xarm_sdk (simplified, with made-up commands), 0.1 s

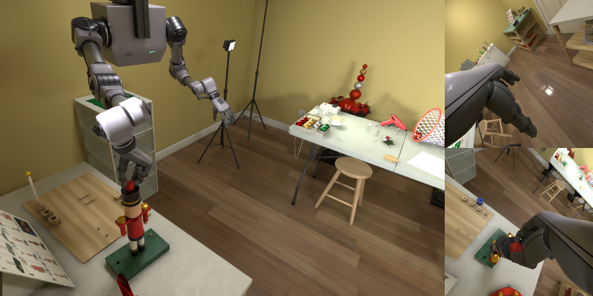R 635 -365 356, 7 -33 -94, -18 92 -34, 20, tips 15 28 124, 22 62 125, 5 63 125, -11 40 60, -27 38 54. L 306 344 240, 10 12 -99, -99 6 -9, 96, tips 15 12 123, 26 -105 124, 5 -106 125, -16 -106 122, -40 -102 103. Base. Camera 1290 -635 898, -60 61 -51, 68 73 7
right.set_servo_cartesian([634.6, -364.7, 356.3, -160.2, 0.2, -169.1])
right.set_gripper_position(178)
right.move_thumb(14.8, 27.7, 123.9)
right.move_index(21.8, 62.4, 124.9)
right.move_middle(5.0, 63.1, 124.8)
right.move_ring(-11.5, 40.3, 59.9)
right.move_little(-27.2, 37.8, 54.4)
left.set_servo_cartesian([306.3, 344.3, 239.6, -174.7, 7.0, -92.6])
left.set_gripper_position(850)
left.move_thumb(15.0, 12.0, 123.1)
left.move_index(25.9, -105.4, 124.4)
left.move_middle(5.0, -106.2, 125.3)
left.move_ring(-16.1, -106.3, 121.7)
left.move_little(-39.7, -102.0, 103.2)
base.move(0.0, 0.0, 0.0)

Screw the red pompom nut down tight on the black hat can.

right.set_servo_cartesian([634.9, -364.5, 355.3, -160.2, 0.2, -195.1])
right.set_gripper_position(44)
right.move_thumb(17.8, 53.7, 114.9)
right.move_index(20.8, 50.4, 120.9)
right.move_middle(5.0, 51.1, 119.8)
right.move_ring(-11.5, 41.3, 56.9)
right.move_little(-27.2, 38.8, 53.0)
left.set_servo_cartesian([306.1, 344.4, 239.6, -174.7, 7.0, -92.5])
base.move(0.2, -0.2, 0.0)
